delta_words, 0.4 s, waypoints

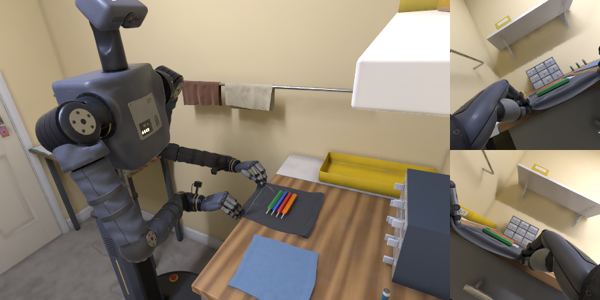R 3 625 774, 80 59 -14, 54 -80 -26, 0, tips 12 44 125, 21 50 125, 2 49 126, -13 46 122, -28 49 110. L 102 626 945, 59 58 -56, -53 80 28, 0, tips 14 -43 125, 23 -52 126, 2 -48 126, -13 -47 122, -28 -49 109. Base. Camera 768, -4 44 90, 100 8 0

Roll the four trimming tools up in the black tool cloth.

R up 7 near 1 tipleft 2t507532485i498482492m503489494r500501500l500501500 L right 2 up 7 tipaway 1 tipleft 2t504468485i496520491m503509495l500499500 B500500500
